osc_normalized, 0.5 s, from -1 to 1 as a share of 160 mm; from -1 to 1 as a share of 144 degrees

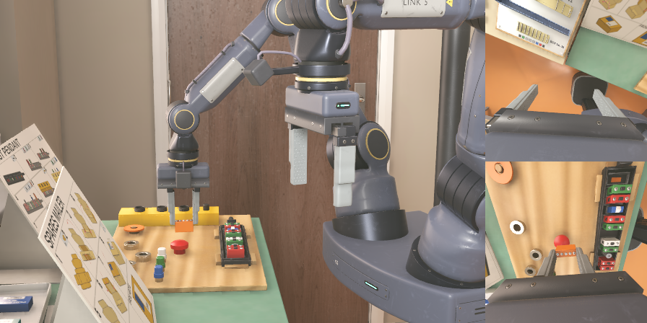R 437 -297 92, 1 0 -100, -97 25 -1, 39. L 449 369 317, 0 0 -100, 0 -100 0, 110. Base. Camera 841 1131 523, -35 -92 -20, -93 36 0

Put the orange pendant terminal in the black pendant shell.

[-0.664, -0.440, -0.003, -0.002, 0.001, -0.017, 0.48, -0.001, -0.002, 0.001, 0.000, 0.000, 0.000, -1.00, 0.000, 0.000, 0.000]
